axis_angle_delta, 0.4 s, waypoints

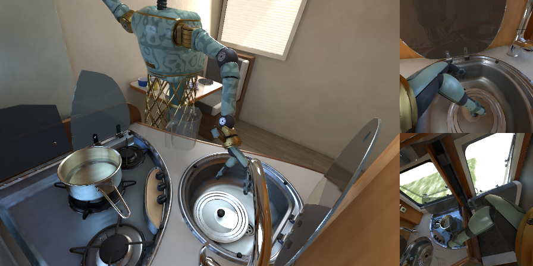R 302 -63 935, 21 83 -52, 87 -40 -28, 81, tips 13 -10 103, 18 89 104, 3 90 105. L 359 598 432, 61 6 -79, 9 -100 0, 81, tips 12 10 103, 18 -86 105, 3 -84 105. Camera 766 689 875, -72 -41 -56, -56 82 12

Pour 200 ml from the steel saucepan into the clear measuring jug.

right position: 0.0 0.0 0.0; rotation: 0.56 -0.82 0.08 0.1
left position: 0.6 -0.7 1.2; rotation: 0.64 0.14 -0.76 2.3; gripper: 6.9; thumb: 0.0 -1.3 0.1; index: 0.0 0.7 0.0; middle: 0.0 0.5 0.0
